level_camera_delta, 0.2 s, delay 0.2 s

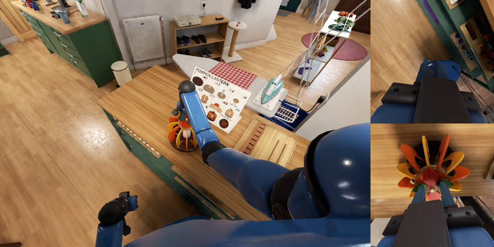R 8 688 551, 0 100 0, 87 0 -50, 40. L -252 792 152, -5 93 37, 99 0 13, 22. Base. Camera 1741, 0 80 60, 100 0 0

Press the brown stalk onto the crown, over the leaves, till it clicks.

R500496500500500500509 L500500500 B500500500
